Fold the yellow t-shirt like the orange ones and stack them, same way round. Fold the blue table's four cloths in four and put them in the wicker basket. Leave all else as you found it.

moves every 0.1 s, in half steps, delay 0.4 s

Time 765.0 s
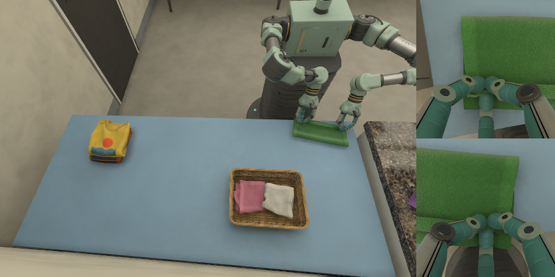C560 R605751414487588454425522562004t500492647i509506647m490506645e555663423 L651751399487588454405475480002t500507647i506495647m489495645e726678426

Rt500501500m499500500 Li500499500m499500500
L497496503
R499496503 Li499500500
L497494503
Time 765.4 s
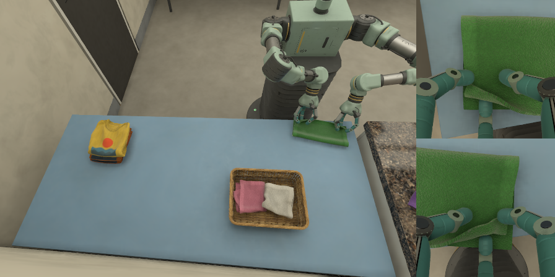C560 R605751414487588454425522562038t500472646i523513646m477513647e555663423 L651751399487588454405475480038t500528646i523487646m477487646e726678426

R497494503
L500492504
R498494505
R499494509502500499500 L501492508502500499500
R500492513506500498500 L500492513506500498500
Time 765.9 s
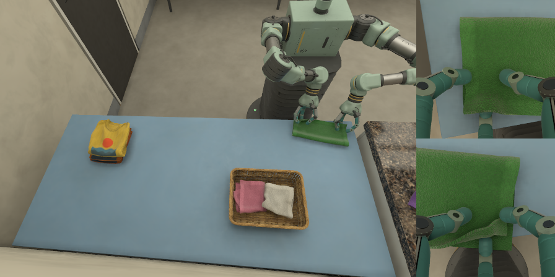C560 R605750414487588454425522562038t500473646i524514647m477513646e555662423 L651751399487588454405475480039t500527646i524486646m476486646e726678426

R503492518509500496500 L503492518509500496500
R503490520511500496500 L502490523511500496500
R504484522513500495500 L502484523514500497500
R503472520515500494500 L501470521516500496500
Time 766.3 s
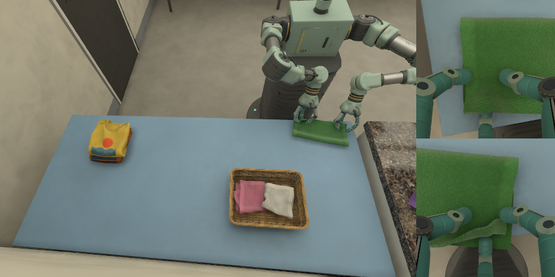C560 R605750414488588454425522562038t500473646i524514647m477513646e555662423 L651750400487588454405475480039t500527646i524486646m476487646e726677426

R502458516517500494500 L501458515518500496500
R500448511519500495500 L500448511519500493500
R499444503518500496500 L498444501517500494500
R496444491514500497500 L495444491513500495500
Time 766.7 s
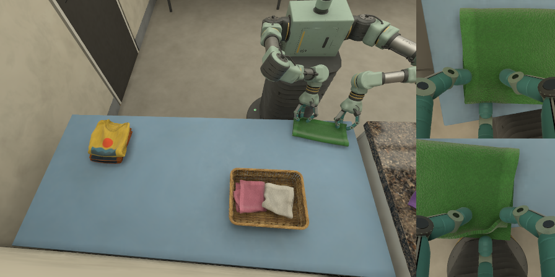C560 R605749417489591459425520563038t500473646i524514647m477513646e553662424 L652749403488590459405478479039t500527646i524486646m476487646e726676427

R495448481511500496500 L495446481512500498500
R494450472509500496500 L494448472510500498500
R493454469507500497500 L493452471507500497500
R493458469506500498500 L493458469506500498500
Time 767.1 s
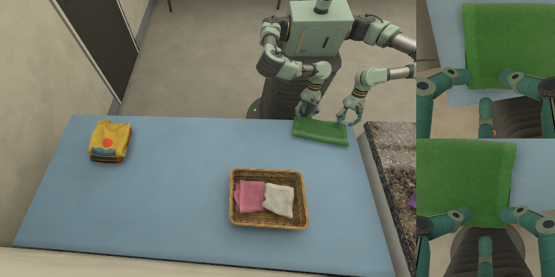C560 R606742419492594468426516565038t500473646i524514647m477513646e548658425 L653742405491594468404483477039t500527646i524486646m476487646e726670427

R493468475504500499500 L493468475
R494480485 L494480485502500499500
hold
hold
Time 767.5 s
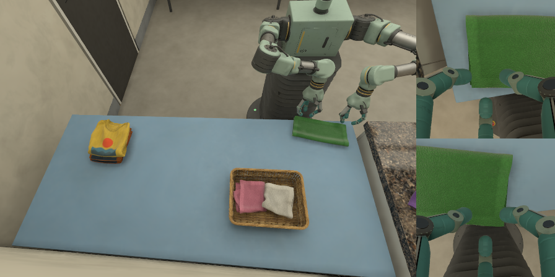C560 R605735415494596474426513566038t500473646i524514647m477513646e543654428 L652734401492596474404486476039t500527646i524486646m476487646e724664427

hold
R497496503499506498500t500495500i504502500m496503500 L494496502500502500500t500503500i502499500m498498500
R496496506499512496500t500491500i508504500m492505500 L489496500501504497500
R492496507498518494500 L482496498503508497500i502499500
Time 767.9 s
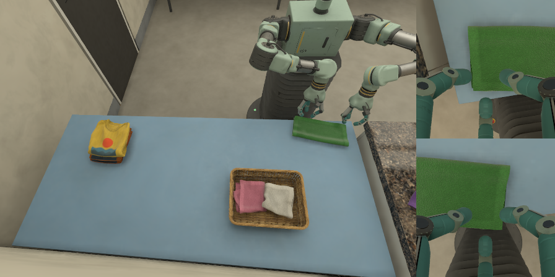C560 R604731412494597475426512566038t500473646i524514647m477513646e541653429 L651731398493597475404487476039t500527646i524486646m476487646e723662427

R492498507497520493500t500495500 L480496497503508497500
R490498508497522493500 L477494496503510497500
R490496508497524493500 L475494496503510497500
R488496509496528491500 L473494495505512496500
R488496509496530491500 L471494496505512496500
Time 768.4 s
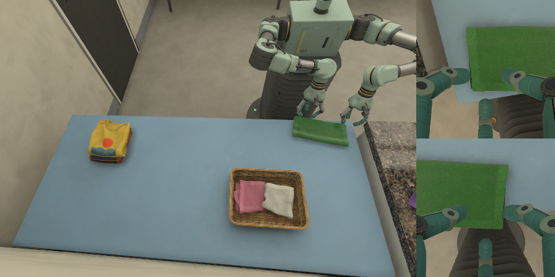C560 R604730412494597475429514569052t500466646i530517647m471517647e540653429 L650730397493597476403488478043t500530646i525485647m475485646e721662426

R486496509496532489500 L468494495505514496500
R486496509496532489500 L466496496504514494500
R489496511496534489500 L464496494504516494500
R489498511496536489500 L464496494506516493500
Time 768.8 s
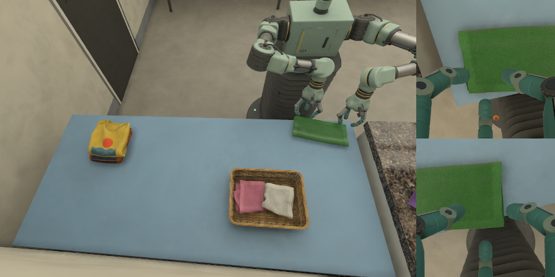C560 R603730413495597474440518578056t500464646i532518647m469518646e538654430 L646730397494597479402490483044t500530646i526485647m474485646e717661424

R490498512496538489500 L462496495507516495500
R490498512496540489500 L462496495507516495500
R491498510495540487500 L460496496506518493500
R493498509495542487500 L460496496506518493500
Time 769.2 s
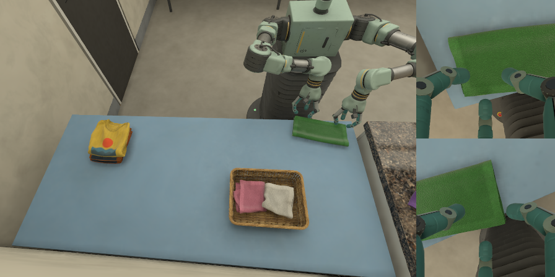C560 R601730414497596473455523587056t500464646i532518647m469518646e535656430 L641730395495598482401493490044t500530646i526485647m474485646e712660421

R495498510494542485500 L460496496506520493500
R496498512494544485500 L458496496507520495500
R498498511493546486500 L458498496505522496500
R500500511492548484500 L456498497505522496500
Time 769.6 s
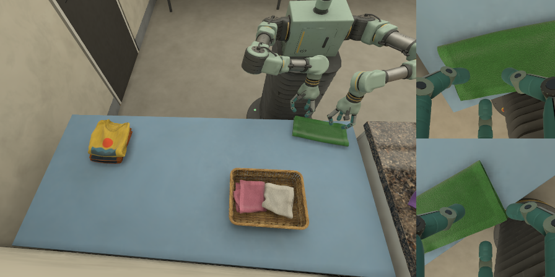C560 R599730415497596471477527593056t500464646i532518647m469518646e533658430 L635729394497599486400497499044t500530646i526485647m474485646e705659419

R500504511490548485500 L456500495504524499500
R500506511490548485500 L456500495504524499500
R500508511490548485500 L454502496504526499500
R502508510492550484500 L454502498504526499500
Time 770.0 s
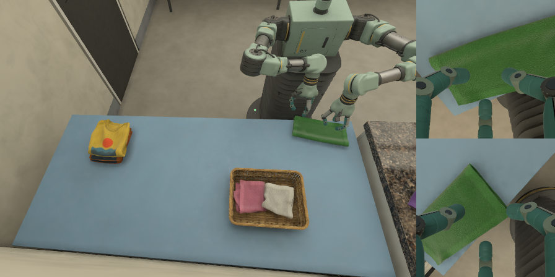C560 R599730417497595469502531595056t500464646i532518647m469518646e532660430 L629729394499599490401500510044t500530646i526485647m474485646e697658417

R502512512491550482500 L454502498504524499500
R502512512489550483500 L454502498504524499500
R502514512489548483500 L454502498504524499500
R502514512490548485500 L455504500504526499500
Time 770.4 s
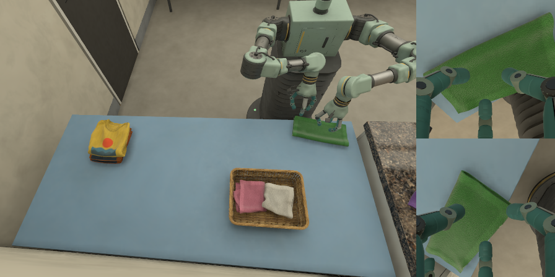C560 R598731418497593465529535589056t500464646i532518647m469518646e533664429 L622730393499600492403501524044t500530646i526485647m474485646e689658415

R502516510492548484500 L457504499504526499500
R502516510492548484500e516522492 L458506501504524499500
R502516510490546485500e514524491 L460506500504524499500
R502516510490546485500e521524492 L463506503504522499500
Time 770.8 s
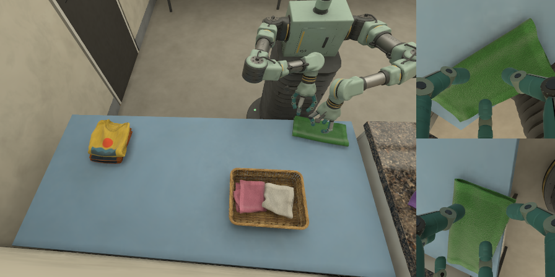C560 R599733419495592461556535575056t500464646i532518647m469518646e535668427 L614730392499600495407501537044t500530646i526485647m474485646e682658414

R504516509491544486500 L465506504504524499500
R504516509493542486500 L468506506504522500500
R503516507493536488500 L471508507504518500500
R503516507492530490500 L472508506504514500500
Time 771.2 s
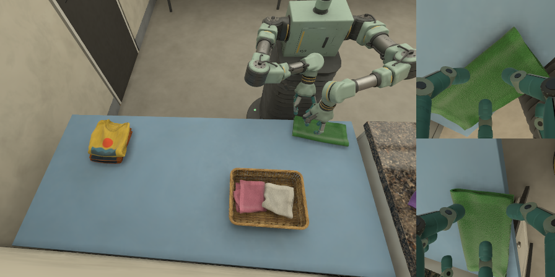C560 R599736420493590458576532556056t500464646i532518647m469518646e537671426 L607732392500600497413501549044t500530646i526485647m474485646e674659413

R505516507493524492500 L475510507504510500500
R505516507493520492500 L477512507504510499500
R505516507493518494500 L479516506502508499500
R506516504493516494500 L479518506502508499500
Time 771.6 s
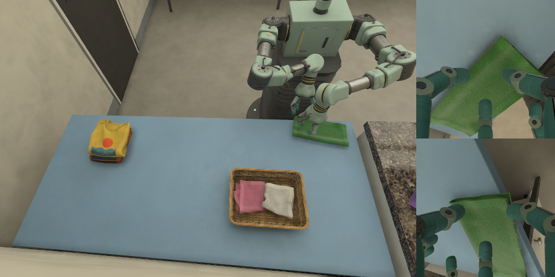C560 R599739422490589456589528535056t500464646i532518647m469518646e541676424 L602733392500600500420500559044t500530646i526485647m474485646e668661413

R506514504494516496500 L482518504503506501500
R506514504496514495500e512510498 L483518506503506501500
R506514504496514495500e516502498 L487516505503506501500
R506514504496512495500e512496498 L487516505503506501500
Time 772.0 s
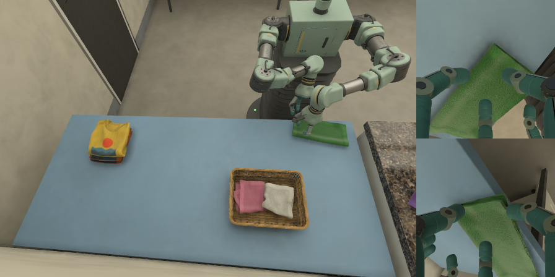C560 R599742422488588454594525523056t500464646i532518647m469518646e543679423 L598735393500600502423499564044t500530646i526485647m474485646e663663413

R506512504496510495500e515496499 L489514504502506499500
R503510503497508497500e508500499 L491512505502504499500
R503504503497506499500e501500497 L493506505
Re502502499
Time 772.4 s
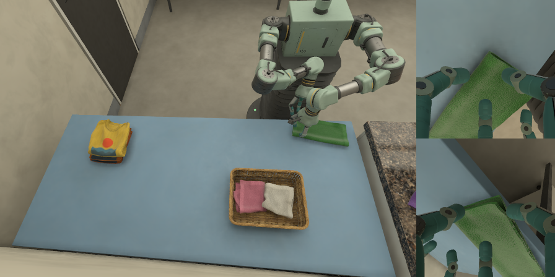C560 R600745422486587453596523514056t500464646i532518647m469518646e546680423 L595739394500600504425498566044t500530646i526485647m474485646e660665413

hold
hold
hold
hold
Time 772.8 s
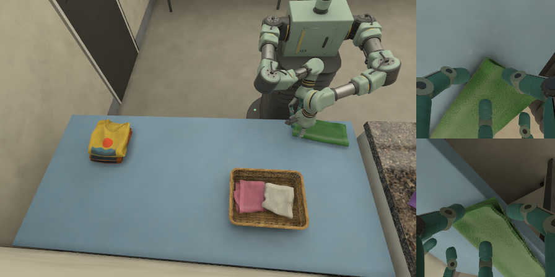C560 R601747423486586452597521509056t500464646i532518647m469518646e548679422 L593741394501600505427497568044t500530646i526485647m474485646e658667413

hold
L503498501
R503498501 L505498502
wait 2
R503498503
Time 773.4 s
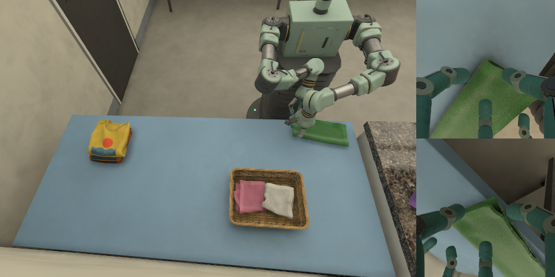C560 R601747423485586451597521508056t500464646i532518647m469518646e549679422 L593741394501600505427497568044t500530646i526485647m474485646e658667413

hold
hold
hold
R501504502 L501502504
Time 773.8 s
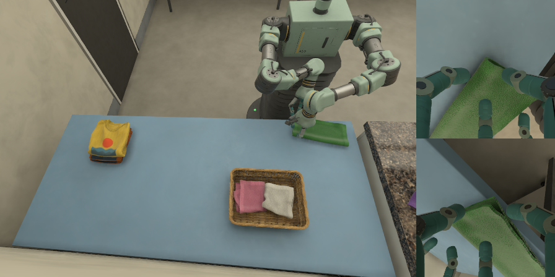C560 R601747423485586451597521508056t500464646i532518647m469518646e549679422 L593741394501600505427497568044t500530646i526485647m474485646e658667413

R502510499e496502500 L505508507
R504518499e502504499 L505516509
R504520499e504500499 L508520510
R504522499499500498500e500506500 L506524511501500502500
R503524497e500504500 L506526511
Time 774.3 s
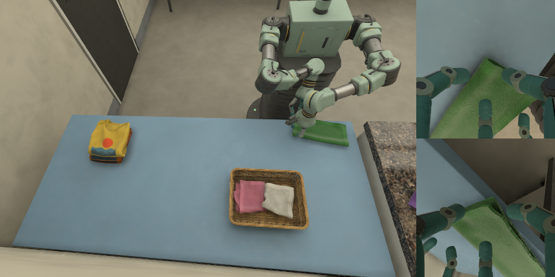C560 R601747423485586451597521508056t500464646i532518647m469518646e549679422 L593741394501600505427497568044t500530646i526485647m474485646e658667413

R503526497e500508500 L506528511
R502522495e504504500 L505526509
R502518495e500506500 L505524507
R502514493e498504501 L504522505502500499500
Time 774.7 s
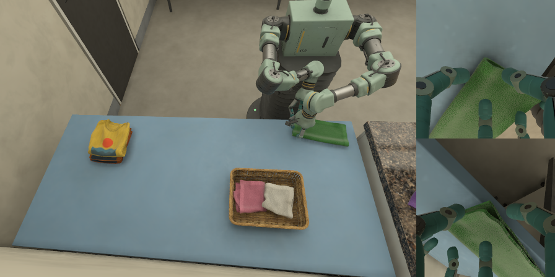C560 R602751422485586451597521508056t500464646i532518647m469518646e551679422 L594745395500600505427497568044t500530646i526485647m474485646e659669413

R502512495 L502520506
R500508496 L501514504
R501504497 L501508504
hold
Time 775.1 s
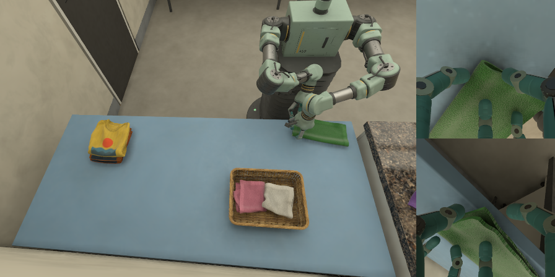C560 R602755421486586451598520508056t500464646i532518647m469518646e551680422 L595749397500600505427496568044t500530646i526485647m474485646e660672412

R500500500 L501500502
hold
hold
Rm499501501
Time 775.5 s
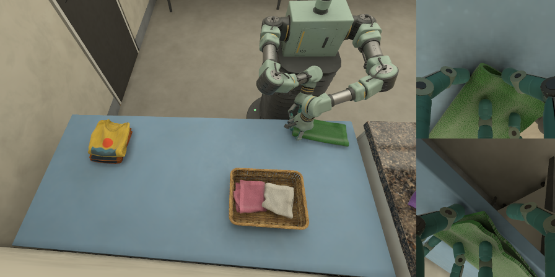C560 R602756420486586451598520508056t500464646i532518647m469518646e551681422 L595752397500600506427496569044t500530646i526485647m474485646e660674412

L501500502
L501502502
L501504502
L501506502
L501506502
L503508501
Rm501501500 L501508502
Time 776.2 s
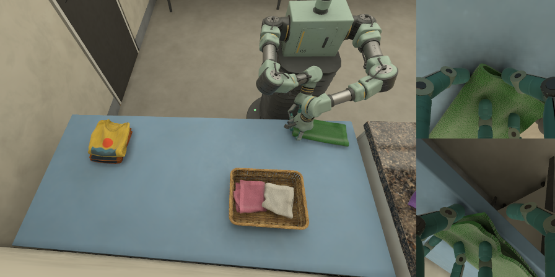C560 R602756420486586451598520508057t500464646i532518647m468518647e551681422 L595753397500600506427496569044t500530646i526485647m474485646e660675412

L501506502m499500501
L501504502m499500501
hold
Rm501502500
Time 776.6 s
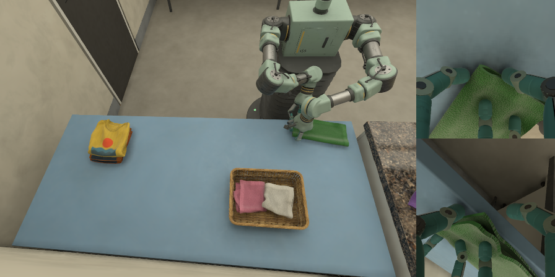C560 R602756420486586451598520508057t500464646i532518647m468518647e551681422 L595753397500600506427496568044t500530646i526485647m474485646e660675412

Lm499500502
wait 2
Rt500505500i496498500m505498500 L500504506t500496500i496503500m504502501
R501498502 L501504508
Rt500505500i496498500 L500504511t500496500i496503500m504502500
R501498504t500505500i496498500m505498500 L500504511t500496500i496503500m504503500
R500498504t500505500i496498500m505498500 Lt500496500i496502500m503503500
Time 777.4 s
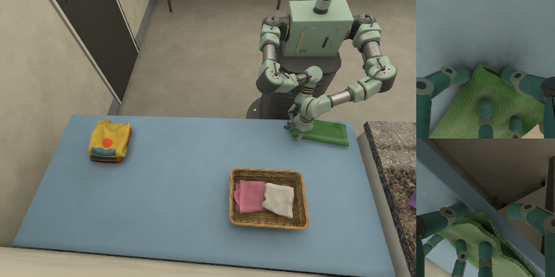C560 R602756420486586451598520508057t500464646i532518647m468518647e551681422 L595754397501600506427496568044t500530646i526485647m474486646e660675412

R500496504t500505500i496498500m505498500 L499504509t500496500i495502500m503503501
Rt500505500i496498500m506498500 L500504511t500496500i495502500
R500496504t500505500i496498500m506498499 L500504511t500496500i495503500m502502501
Rt500505500i496498500m506498499 L500504511t500496501i495503500m503503501
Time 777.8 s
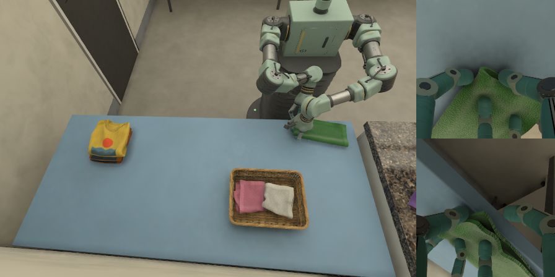C560 R602756420486586451598520508048t500469647i528516647m470516647e551681422 L595754398501600506427496568034t500526646i522488647m479487646e660675412

R500496504t500505500i496497500m506498499 L500504511t500496500i494503499
Rt500505500i496497500 L500504511t500495500i494503499m500501501
R501496504t500505500i496497500m506498500 L500506511t500494499i494502499m498500500
R501496504t500505500i496498500 L500506511t500495500i495502500
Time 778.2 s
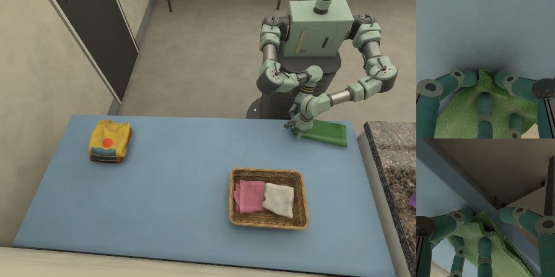C560 R602756420486586451598520508038t500475647i523513647m473514647e551680422 L595754399501600506427496568025t500521646i518490647m482489646e660675412

R500496506t500505500i495498500m506498500 L500506511t500495500i495502500m497500501
Rt500505500i495498500m507498499 L500504513t500495500i495502500
R500496504t500505500i495498500m507497499 L502504512t500494499i494503499
R501496504t500506500i495497500m507497499 L502504512t500494500i497501499
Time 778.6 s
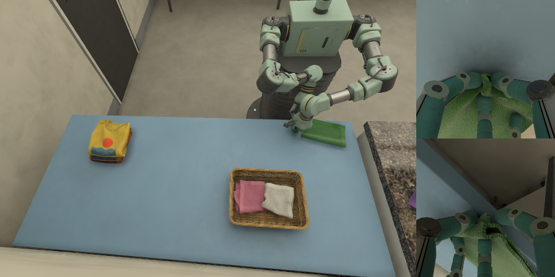C560 R602755421486586451598520508029t500481647i519510647m476512647e551680422 L595754400501600506427496569016t500515647i512494647m485489646e660675412

R501496504t500506500i495497500m507498499 L502504510t500493499m497500501
R501496504t500506499i495497500m507497499 L502504512t500492496i488507494m505505498
Rt500507499i495496499m507497499 L502506510t500480487i473516481m520514488
R500496504i494496499m507497499 L502506510t500471478i462523465m532520475
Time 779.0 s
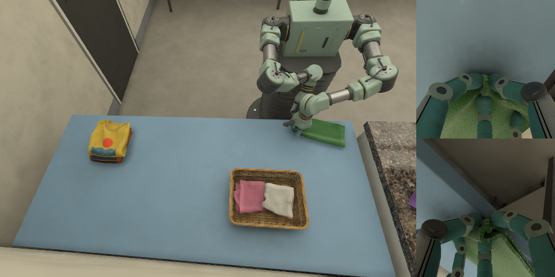C560 R602755421486586451598520508018t500487647i513508647m480510647e552680422 L595754401500600506427496569012t500511647i510494648m484489645e660675412

Rt500503499i494495499m503499499 Lt500470477i461524461m532519473
R500496504t500516492i483489489m519490490 Lm530518474
Rt500528482i469481474m533482476 L501502504
R501496502t500536473i462476459m541477463
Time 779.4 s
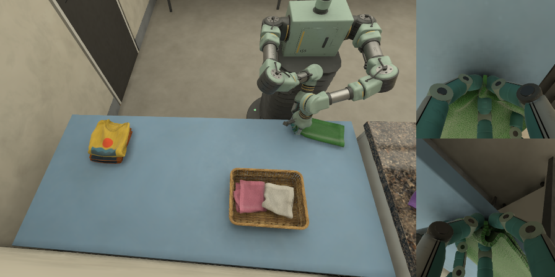C560 R602754421486586451598520508011t500490648i510507648m483509648e552680422 L595754402500600506427496569006t500507647i509493648m487492644e661675412

Ri463476461
hold
Rt500533475m537477465
hold
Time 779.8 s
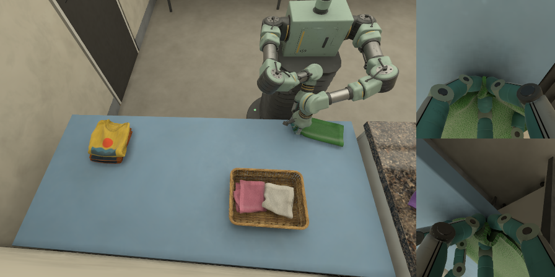C560 R602754422486586451598520508006t500492648i507507648m487508647e552679422 L595754402500600506427496569004t500506646i508493647m489493643e661675412

hold
R494496502502498499500 L496500501
R488494502504496499500 L490496502501498502500
R479490501505494496500 L484492502501498504500
R475488501506492493500 L477488500
R468484499506492493500 L472486500501498504500
R466482500509490495500 L468482501501496504500
R460480500507490497500 L464480501503494501500
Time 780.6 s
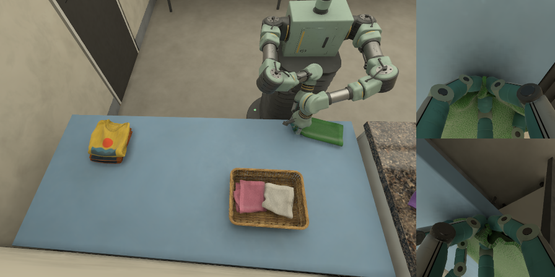C560 R601754422487587452598520509005t500493647i506507647m488508647e550679422 L595754402500600506427496568003t500506646i508493647m489493643e661675412

R458478501507490497500 L462478501504494499500
R456476502508490499500 L461476500505494496500
R460474500508490499500e427480532 L465472498504494494500
R467466497507490502500e442472528 L475466496505494496500
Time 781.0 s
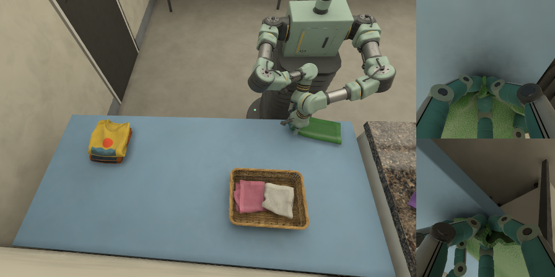C560 R598752422491588454598517513005t500493647i506507647m488508647e541678424 L591753402499600507427494568003t500506646i508493647m490493643e658675412

R478460498508490504500e462462523 L487458494504496499500
R488450496509490507500 L497450493505496502500
R494444496510490509500 L502444493506498504500
R502444495509492512500 L505444496505498507500
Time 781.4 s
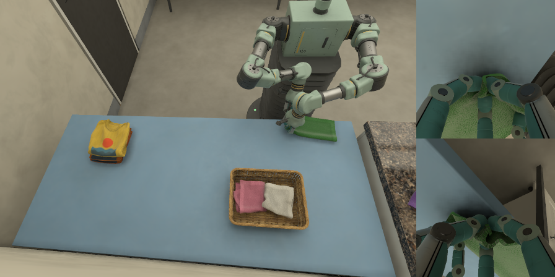C560 R590749422495591458597515520005t500493647i506507647m488508647e529676429 L584749402499600509424493565003t500506646i508493647m490493643e651674414

R507448497507496512500 L509448496504500509500
R522454496507500512500 L523454498504500511500
R535458496504500511500 L537458495502500512500
R548464492504502511500 L548464492502500512500
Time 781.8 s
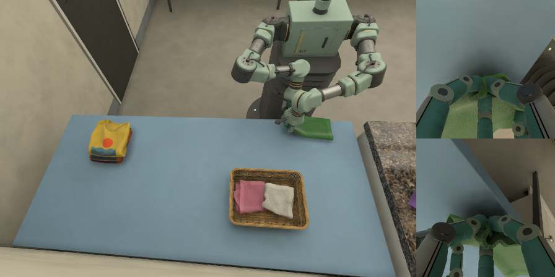C560 R587742421495592462595516526005t500493647i506508647m488508647e524669432 L582742401499599512423492563003t500506646i508493647m490493643e649670415

R555470492502502512500 L555470492500498513500
R555478492502502512500 L553480493500498513500
R550486492500502513500 L551486494500498513500
R544492492500502511500 L547492493502500510500
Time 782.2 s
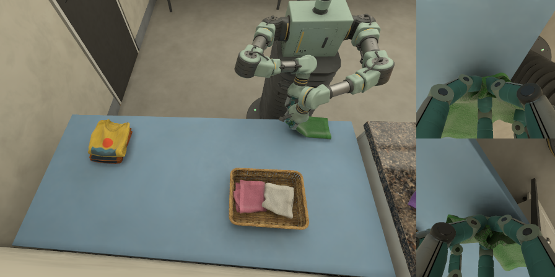C560 R589735420490593466594521528004t500493647i506508647m488508647e528662431 L584735400494599514423486563003t500506646i508493647m490493643e654667414

R540496493500502511500 L543496495502500510500
R539496496502502510500 L539496496502500510500
R535496497501500508500 L535498497502500510500
R533496496501500508500 L531496497501500508500
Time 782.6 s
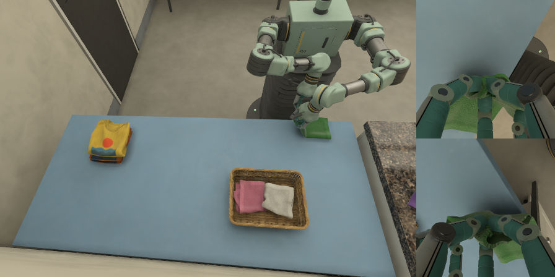C560 R597731418483593467592526528004t500493647i506508647m488508647e540658428 L592731398487598514424481562003t500506646i508494647m490493643e666666412

R527498498500500506500 L526498496500500506500
L516498498
R509498501
hold
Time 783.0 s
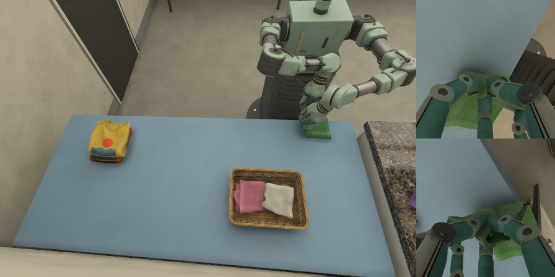C560 R603731417477592468591532527004t500493647i506507647m488508647e550657425 L599731397481597515425476562003t500506646i508494647m490493643e676667412

hold
hold
hold
R509500501501502504500 L511500502501498504500
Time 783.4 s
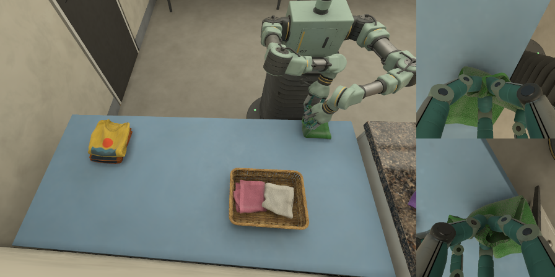C560 R606731417475591468590534527004t500493647i506507647m488508647e555656425 L602731396479597515426474562003t500506646i508494647m490493643e680668412

R518504502502502506500 L523502500502498506500
R530510501504502509500 L537508497502498510500
R540514500505504513500 L547512493502498512500
R547520500507504514500 L553518493502498516500
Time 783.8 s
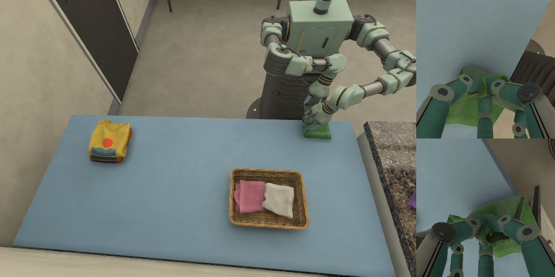C560 R606730416475591468590534527004t500493647i506507647m488508647e555656425 L602731396479597515426474562003t500506646i508494647m490493643e680668412

R551524498508504516500 L555520492502498516500
R551528500508504516500m537478466 L557528493502500516500
R551532500508504516500 L555530492502500516500
R548536501509504514500 L553536493502498516500
